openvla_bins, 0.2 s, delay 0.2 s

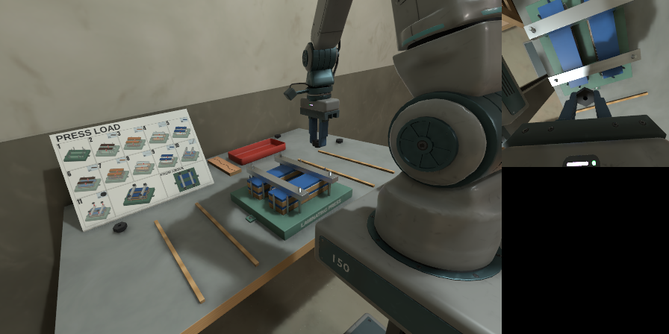R 197 -78 675, 10 91 41, -40 -34 85, 30. Base. Camera 404, -10 -90 -42

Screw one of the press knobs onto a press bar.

131 137 109 126 113 122 36 128 128 128
